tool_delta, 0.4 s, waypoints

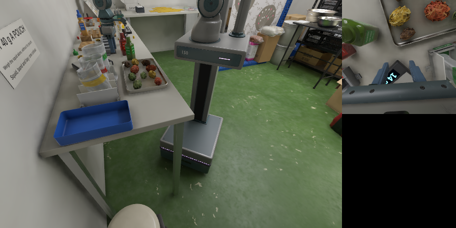R -332 311 927, 0 100 0, 11 1 -99, 49. Base. Camera 1236, 0 66 75, 100 0 0

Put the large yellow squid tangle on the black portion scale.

R543505505500500553500 B500500500
